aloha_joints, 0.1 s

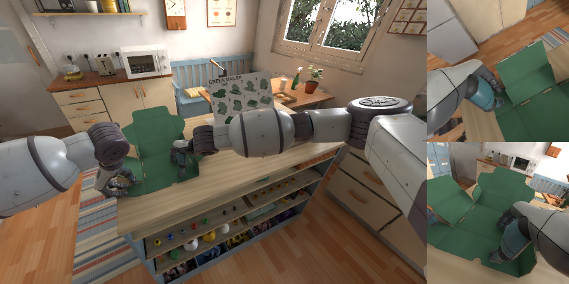R joints 108 46 -100 112 42 -49 86, 735 -46 26, 3 30 -95, 99 9 6, 71, tips 21 13 153, 30 105 155, 6 104 154. L joints 100 43 -84 112 65 -100 164, 684 140 39, 21 -39 -90, 2 -92 40, 20, tips 21 -40 153, 30 -76 154, 5 -86 159. Torso joints 458. Base. Head -19 38. Camera 206 -27 549, 75 -26 -61, -33 -95 0
[1.744, 0.756, -1.458, 1.959, 1.129, -1.750, 2.867, 0.17, 0.021, -0.040, 0.153, 0.030, -0.076, 0.154, 0.005, -0.086, 0.159, 1.878, 0.794, -1.747, 1.947, 0.725, -0.861, 1.500, 0.60, 0.021, 0.013, 0.153, 0.030, 0.105, 0.155, 0.006, 0.104, 0.154, 0.458, 0.000, 0.000, 0.000, -0.332, 0.661]

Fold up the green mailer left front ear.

[1.758, 0.738, -1.438, 1.954, 1.152, -1.767, 2.873, 0.05, 0.021, -0.040, 0.153, 0.030, -0.076, 0.154, 0.005, -0.072, 0.155, 1.847, 0.791, -1.751, 1.938, 0.682, -0.848, 1.528, 0.70, 0.021, 0.001, 0.153, 0.030, 0.105, 0.155, 0.005, 0.105, 0.156, 0.457, 0.000, 0.000, 0.001, -0.330, 0.661]
